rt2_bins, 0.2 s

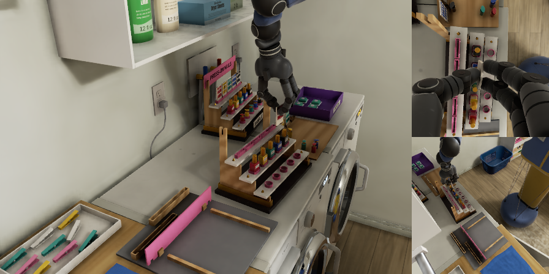R 840 -240 244, -10 -26 -96, -99 6 8, 0, tips 0 -12 176, 15 12 177, -15 9 178. Camera 431 815 720, 48 -75 -46, -85 -53 -4

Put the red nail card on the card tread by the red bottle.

0 140 169 121 128 126 127 255 128 128 128 128 128 128 128 128 128
